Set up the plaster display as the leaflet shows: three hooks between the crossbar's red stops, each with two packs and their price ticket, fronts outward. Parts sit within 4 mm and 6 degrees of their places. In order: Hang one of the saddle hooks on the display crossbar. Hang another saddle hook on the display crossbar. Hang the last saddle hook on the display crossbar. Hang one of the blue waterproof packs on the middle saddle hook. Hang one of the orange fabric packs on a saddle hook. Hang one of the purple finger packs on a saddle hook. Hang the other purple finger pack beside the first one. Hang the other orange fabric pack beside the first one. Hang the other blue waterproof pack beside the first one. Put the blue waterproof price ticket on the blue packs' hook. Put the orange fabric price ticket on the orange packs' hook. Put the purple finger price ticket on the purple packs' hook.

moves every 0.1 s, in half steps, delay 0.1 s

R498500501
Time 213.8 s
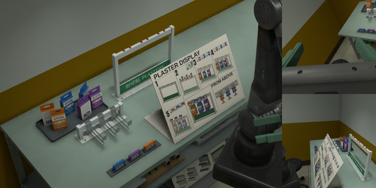C543 R578736460405531506519539590110e599683533

R491502500502502499500
R479506500503502496500
R459512499505506493500
R434520499509510491500
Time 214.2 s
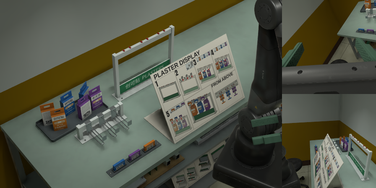C543 R575737460406533508521537591110e600683533

R409528503510512488500
R388532510510514485500
R378532522511514483500
R379532533509514484500
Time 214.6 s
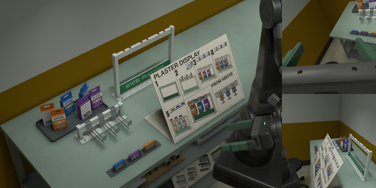C543 R551744461412542522535525590110e603683531

R381530545508514485500
R384528555508512485500
R390526565506510486500
R395524574504510486500
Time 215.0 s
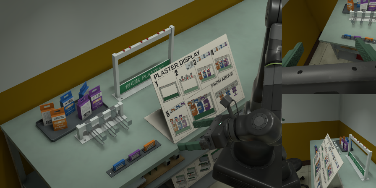C543 R529749470419549532545516588110e604683529

R401524582503510489500
R407522590503510489500
R417520599503510489500
R422518605502510492500
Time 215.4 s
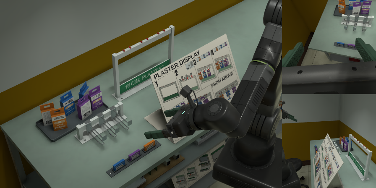C543 R508755488427556540553509584110e604683527

R429518610501510493500
R438516617501508493500
R447514621502508495500
R456514625502508495500
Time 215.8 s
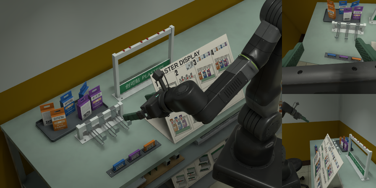C543 R493758512434560545559505580110e602683525

R466512627502508495500
R474510630503508496500
R483510625503508496500
R490508618501506497500
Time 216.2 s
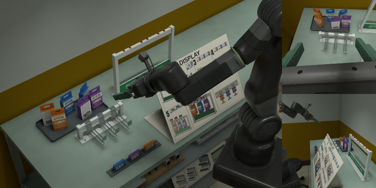C543 R485761539439562549564502577110e600683525

R497504601502506499500
R503504582502506499500
R505502556
R504500537
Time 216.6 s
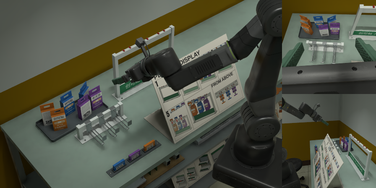C543 R485763559442563552567501574110e598683526

R503500519
R502500508
R501500502502502499500
hold
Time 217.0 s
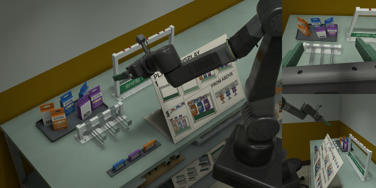C543 R485763563442563552567500574110e598683526

hold
hold
R497510504
R493524508500500500460
R483548516497504499460
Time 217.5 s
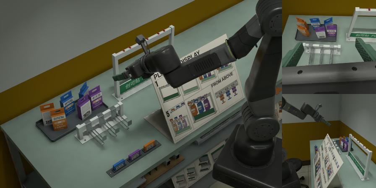C543 R485764563443563553568500574110e597683526

R476570524497510499460
R469594530497514499500
R466604534496516497460
R471596531496514497460
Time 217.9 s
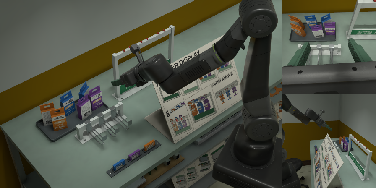C543 R480778568447564555572500569070e581685527

R476578524499510498473
R487554514
R495532507
R499512503
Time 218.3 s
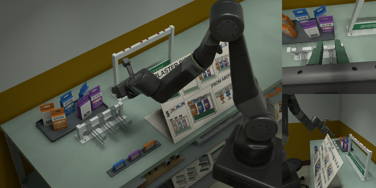C543 R474796573452566559577500563024e563691531

hold
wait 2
R503500501
hold
R503508501e500508500
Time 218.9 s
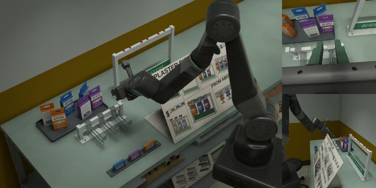C543 R474798573452565558577500564024e561691532

R502522499e502524499
R502538499e500540500
R502550499e496546500
R503554501e492548502
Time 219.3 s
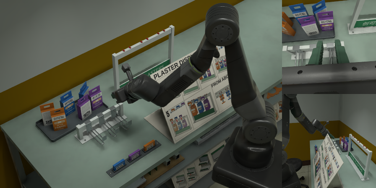C543 R474803573452565558577500564024e561696532

R503548501e496544502
R502538499e502542499
R502538499e502542499
R502536499e504542498
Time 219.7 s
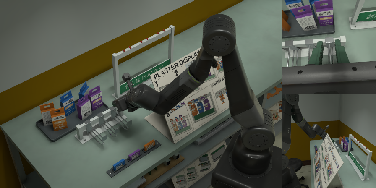C543 R474813573452565558577500564024e560706532

R503526501e510536497
hold
hold
hold
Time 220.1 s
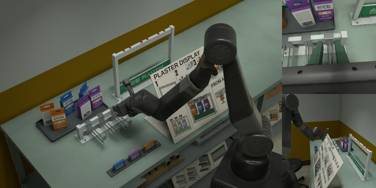C543 R474819573452565558577500564024e562713532

hold
hold
R499512503
R496526505
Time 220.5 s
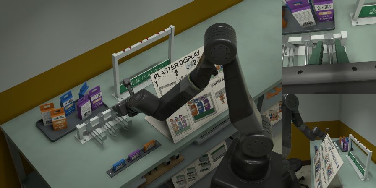C543 R474819573452565558577500564024e561713532

R495540507
R495544507
R495540507
R497530506
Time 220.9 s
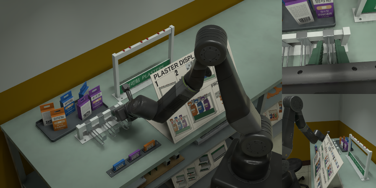C543 R472828575452565558577500563024e555716534

R499516503
hold
hold
R501498502500500500476
hold
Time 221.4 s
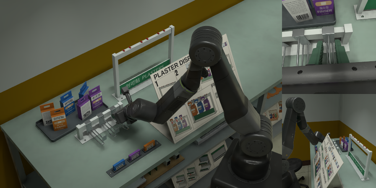C543 R472831575452566558577500564024e551718536

hold
hold
hold
hold
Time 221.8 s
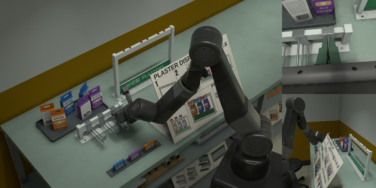C543 R472831575452566558577500564003e551718536

R502492499497500499500
R502484499496500497500
R502478499
R502476499
R504472498
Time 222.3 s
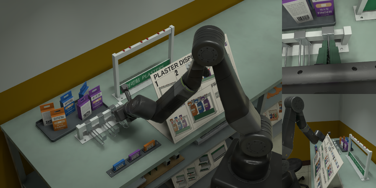C543 R472828575453567557577500564003e553717535

R504470495
R502460495499498503500
R495444496500496509500
R489416497501492515500
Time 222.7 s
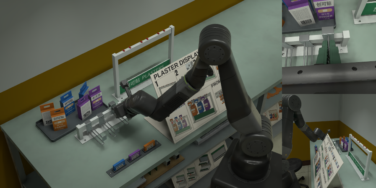C543 R472822575452567557577501564003e559714533

R483392498502488521500
R480374497503484528500
R481366499504482529500
R493372508504482525500
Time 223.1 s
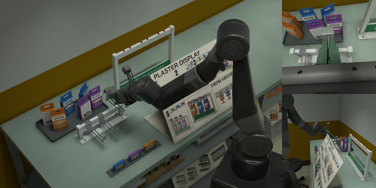C543 R468797574436556552569512572003e578707531

R508384523506484520500
R525404543508488516500
R541422560507492510500
R560444579
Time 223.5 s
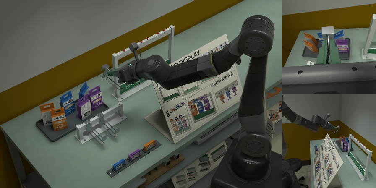C543 R469776579424545547559518578003e590705531

R577462593504502498500
R588482601505506493500
R591496603502510487500
R592504605500512484500
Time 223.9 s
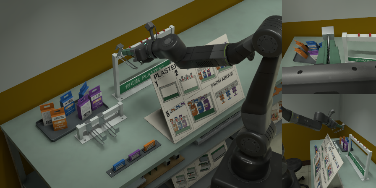C543 R484767598424544548559515579003e600704528

R595512606497514481500
R594514604497514481500
R594516604495516482500
R591520603495516482500
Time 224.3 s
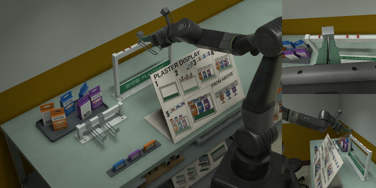C543 R504768620435553554567508574003e602704528

R586522597493516483500
R574524583493514483500
R557526565493510488500
R535522540495506491500
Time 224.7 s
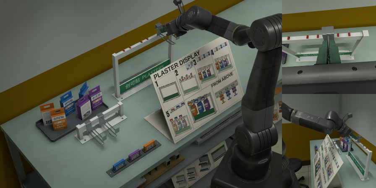C543 R523773641448563558576502566003e599704535

R518516520496502493500
R507508505
hold
R499498498
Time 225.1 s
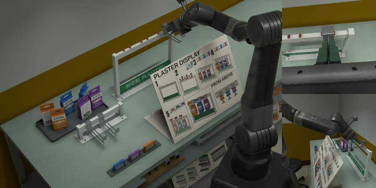C543 R528777647453568557577500564003e598705540

hold
hold
hold
R500498496
hold
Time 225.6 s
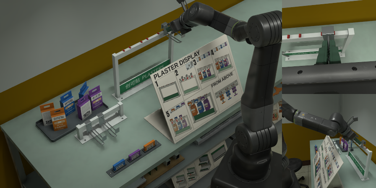C543 R528777647453568557577500564003e598705540

hold
R499498498
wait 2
R496506502
R492514506
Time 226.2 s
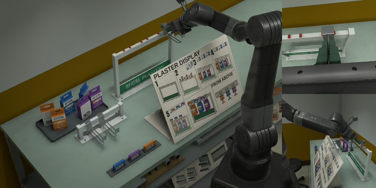C543 R528777647453568557577500564003e598705540

R489522513
R487526514
R488524511
R493520508
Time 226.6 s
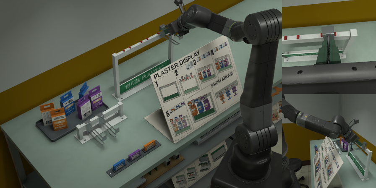C543 R525781650453568557577500564003e596706544

R497520504
R500518500
R499516498
R499516498
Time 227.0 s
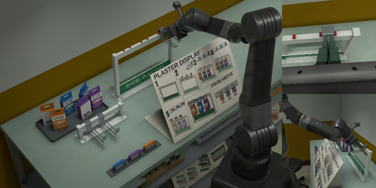C543 R524786651453568557577500564003e595706547

R499516498
R499516498
hold
hold
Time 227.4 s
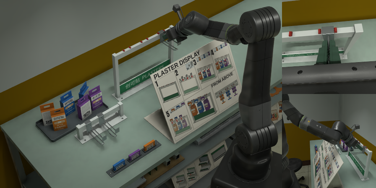C543 R524789651453568557577500564003e594707549

hold
R501500497500500500521
hold
hold
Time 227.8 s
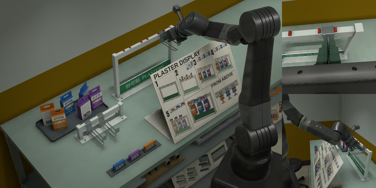C543 R524789651453567557577500564003e594707549

hold
hold
R500498500
hold
hold
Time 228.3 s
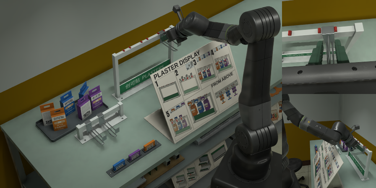C543 R524790651453568557577500564024e594707549

hold
R503488496
R501474493
R495464487504500503500
R485460481505498504500
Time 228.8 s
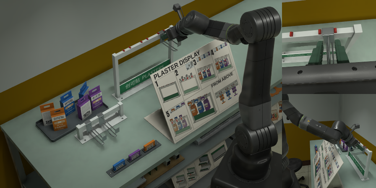C543 R525787650453568557577500564024e595706547

R464452462506496508500
R441446445509492513500
R423448428511490517500
R411454418509488518500
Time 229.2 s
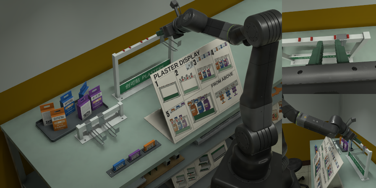C543 R517777643447562558575502566024e596705540

R403462411508486519500
R399470409506488520500
R398476407506490520500
R397478405505490518500
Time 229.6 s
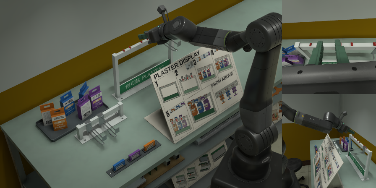C543 R497769625435550557569507572024e597704534

R401488403501494515500
R404496404500496513500
R412514402498498508500
R422534401494500501500
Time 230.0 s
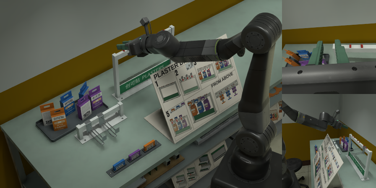C543 R476767604427541555564513576024e591705534

R439560403492504493500
R457582410492508489500
R476602420492510484500
R489614429491510480500
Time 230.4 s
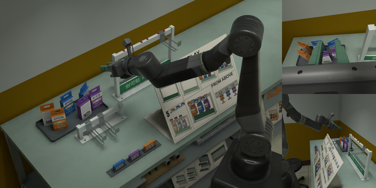C543 R462780584431547555567515573024e579707533

R499618435491510475500
R505616441493510474500
R505600450495508478500
R504580461495506482500
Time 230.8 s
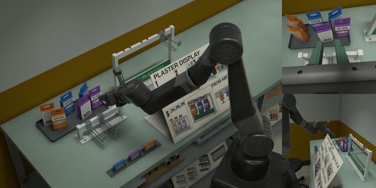C543 R461805569444561557574506567024e563712529

R505554475498504488500
R504532486498504492500
R503514494
hold
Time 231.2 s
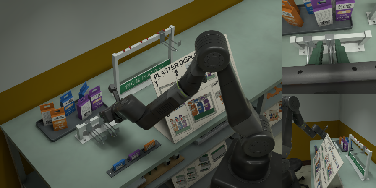C543 R461818563453567557577500564024e554716526

hold
hold
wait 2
R504498503
hold
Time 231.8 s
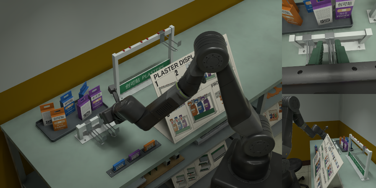C543 R461819563453567557577500563024e554716526

R504498503
hold
hold
R499512503
R498526505
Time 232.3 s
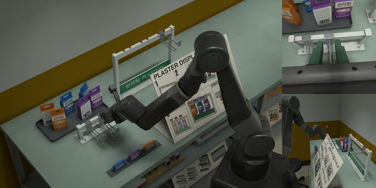C543 R462819563453567557577500563024e554716526

R496538509
R496544509
R496540509
R498530508
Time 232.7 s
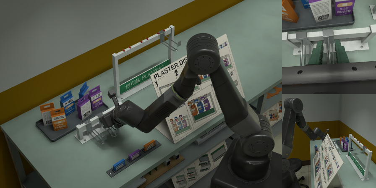C543 R460828565453567557577500563024e548719528

R500514504
R502504499
R502498499
R502498499500500500476
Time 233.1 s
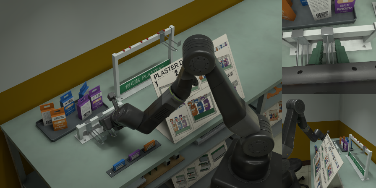C543 R460831566453567557577500563024e545721529

hold
hold
hold
hold
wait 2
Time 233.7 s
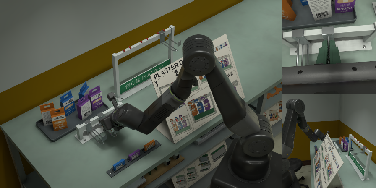C543 R460831566453567557577500563003e545721529

hold
R503492501499500498500
R503486501496500497500
R502478499
R502476499
R504474498
